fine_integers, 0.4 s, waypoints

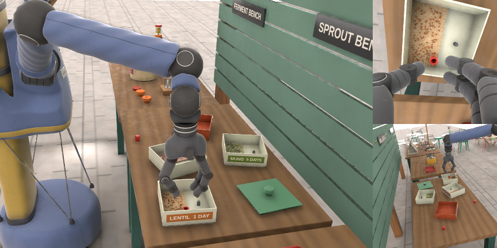R 516 -994 103, 5 1 -100, 100 4 5, 32, tips 0 -28 177, 15 26 178, -15 27 178. Base. Camera 291 -1808 706, 23 87 -43, 97 -24 4
51612,-99409,10304,21560,22416,615,3211,0,-2824,17675,1517,2622,17841,-1517,2653,17814,0,0,0

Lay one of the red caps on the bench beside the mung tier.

51418,-99145,4145,21553,22435,616,3203,0,-2835,17673,1517,2635,17835,-1517,2665,17808,1,-1,-1
